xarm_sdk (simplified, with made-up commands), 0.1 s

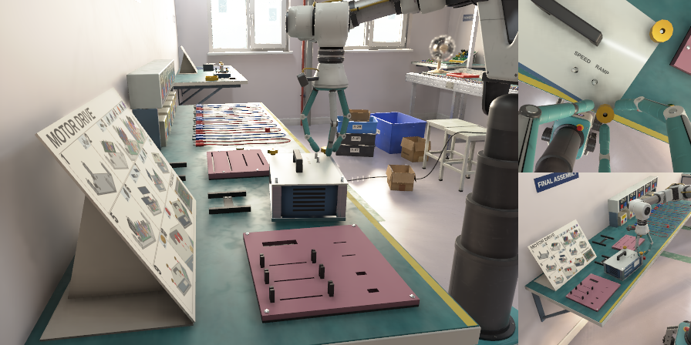R 446 -107 98, 0 -1 -100, -24 -97 0, 35, tips 0 -24 199, 21 12 199, -21 12 199. Base. Camera 876 765 361, -27 -91 -32, -96 29 -1
arm.set_servo_cartesian([446.1, -106.5, 97.6, 179.7, -0.3, -13.9])
arm.set_gripper_position(169)
arm.move_thumb(0.0, -24.0, 199.4)
arm.move_index(20.5, 11.8, 199.3)
arm.move_middle(-20.7, 11.9, 199.4)
base.move(0.0, 0.0, 0.0)

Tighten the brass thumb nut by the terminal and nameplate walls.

arm.set_servo_cartesian([446.4, -106.8, 98.5, 179.8, -0.2, 23.1])
arm.set_gripper_position(171)
arm.move_thumb(0.0, -24.2, 199.4)
arm.move_index(20.8, 11.7, 199.3)
arm.move_middle(-20.5, 12.4, 200.0)
base.move(0.0, 0.1, 0.0)
